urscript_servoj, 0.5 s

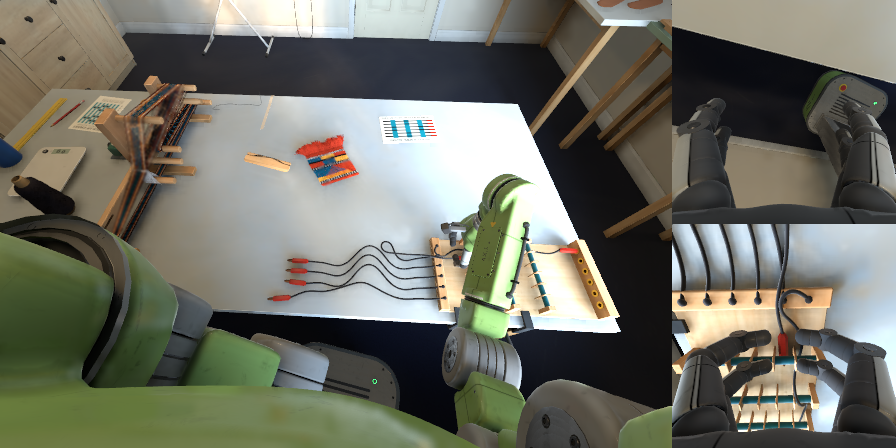R joints 6 -13 56 71 120 147 104, 477 -239 792, 1 0 -100, 98 18 1, 23, tips 18 -20 131, 18 19 131, -18 21 131, -18 -21 131. L joints 87 -44 78 80 117 151 142, 94 498 821, 0 0 -100, 37 -93 0, 126, tips 18 74 147, 18 -74 147, -18 -74 147, -18 74 147. Torso joints 635. Base. Camera 97 16 1466, 50 12 -86, 23 -97 0
servoj([0.1031, -0.2347, 0.9736, 1.2325, 2.0983, 2.5718, 1.8128]) # right
rq_move(208) # right
set_thumb([0.018, -0.020, 0.131]) # right
set_index([0.018, 0.019, 0.131]) # right
set_middle([-0.018, 0.021, 0.131]) # right
set_ring([-0.018, -0.021, 0.131]) # right
servoj([1.5253, -0.7710, 1.3698, 1.3877, 2.0497, 2.6336, 2.4758]) # left
rq_move(0) # left
set_thumb([0.018, 0.074, 0.147]) # left
set_index([0.018, -0.074, 0.147]) # left
set_middle([-0.018, -0.074, 0.147]) # left
set_ring([-0.018, 0.074, 0.147]) # left
set_torso([0.635])
set_base([0.000, 0.000, 0.0000])

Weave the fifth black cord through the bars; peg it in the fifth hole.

servoj([0.2527, -0.1441, 0.9638, 1.1410, 2.1140, 2.5552, 1.6777]) # right
rq_move(209) # right
set_thumb([0.018, -0.019, 0.131]) # right
set_middle([-0.018, 0.020, 0.131]) # right
set_ring([-0.018, -0.020, 0.131]) # right
servoj([1.5260, -0.7701, 1.3698, 1.3866, 2.0501, 2.6336, 2.4753]) # left
set_base([0.000, 0.000, 0.0003])
